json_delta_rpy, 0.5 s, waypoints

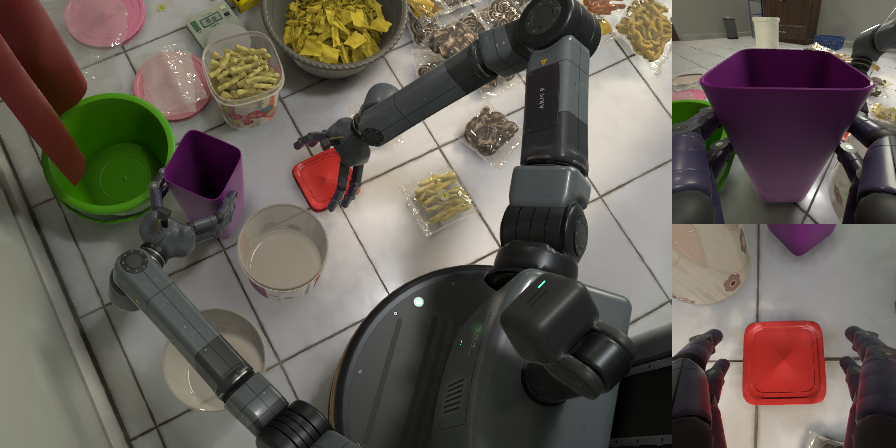R 468 -451 58, 36 35 -87, 71 -71 0, 151, tips 22 -88 176, 22 88 176, -22 87 176, -22 -88 176. L 686 -266 226, -13 -94 -30, -99 13 0, 120, tips 22 71 177, 22 -68 176, -22 -67 176, -22 69 176. Camera 334 192 1632, 4 -32 -95, -95 -29 6

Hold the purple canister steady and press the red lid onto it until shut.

{"right": {"position": {"x": -1.8, "y": 0.4, "z": -26.9}, "rotation": {"roll": 0.0, "pitch": 0.1, "yaw": -0.1}, "thumb": {"thumb_x": 0.0, "thumb_y": 1.0, "thumb_z": 1.0}, "index": {"index_x": 0.0, "index_y": -2.0, "index_z": 1.0}, "middle": {"middle_x": 0.0, "middle_y": -2.0, "middle_z": 1.0}, "ring": {"ring_x": 0.0, "ring_y": 2.0, "ring_z": 1.0}}, "left": {"position": {"x": 0.0, "y": 0.2, "z": 0.3}, "rotation": {"roll": 0.1, "pitch": -0.2, "yaw": 0.2}, "grip": 0.70, "thumb": {"thumb_x": 0.0, "thumb_y": -9.5, "thumb_z": 1.3}, "index": {"index_x": 0.0, "index_y": 18.9, "index_z": 0.8}, "middle": {"middle_x": 0.0, "middle_y": 17.0, "middle_z": 1.0}, "ring": {"ring_x": 0.0, "ring_y": -21.5, "ring_z": 1.1}}}
